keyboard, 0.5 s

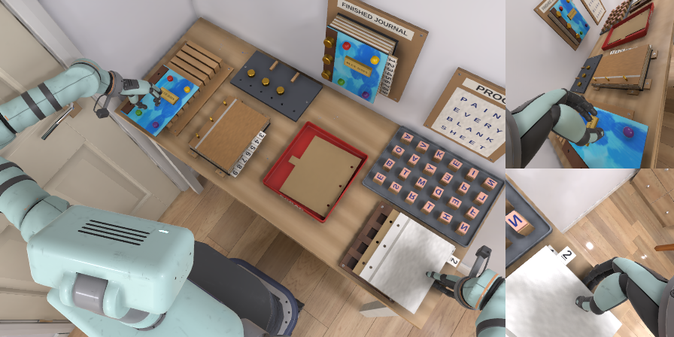R 307 1001 92, -57 69 44, 55 72 -42, 20, tips 13 23 104, 20 56 105, 6 56 105. L -402 909 564, 0 100 0, -92 -1 -39, 21, tips 13 -23 104, 20 -56 105, 5 -56 105. Base. Camera 1029, -12 92 36, 99 12 0

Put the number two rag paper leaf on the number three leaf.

R> a7 r23 w5 i10 j14
